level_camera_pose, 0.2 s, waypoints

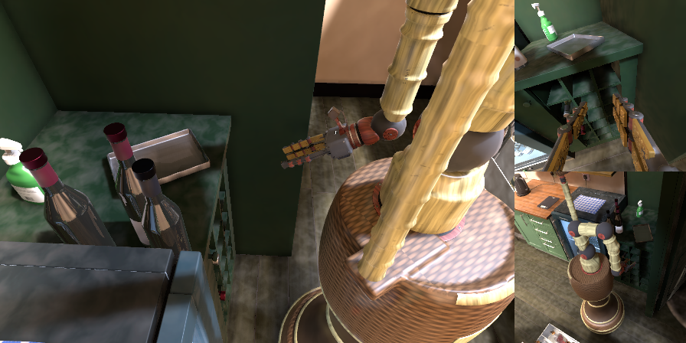R 92 647 690, -84 52 12, 24 17 95, 49. Camera 1545, 0 71 70, 100 1 0
R523662423416552512524517595049

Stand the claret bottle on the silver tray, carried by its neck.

R517674419419557508521517596049
